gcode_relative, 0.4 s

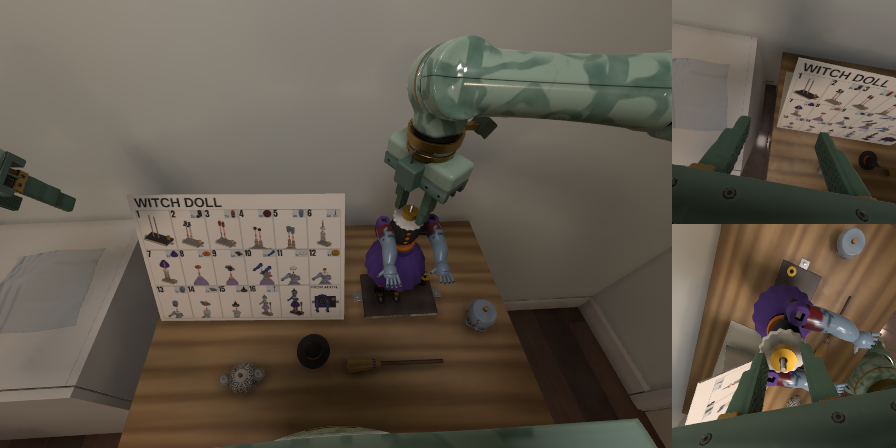R 433 -146 313, 0 0 -100, -82 -58 0, 35. L 424 395 374, 34 -4 -94, -9 -100 1, 68. Base. Head -3 52. Camera 124 -4 680, 61 -4 -79, -6 -100 0

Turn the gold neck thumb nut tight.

T1 G91 G1 X-0.3 Y0.0 Z-0.1 A0.3 B0.1 C45.9 S34.6
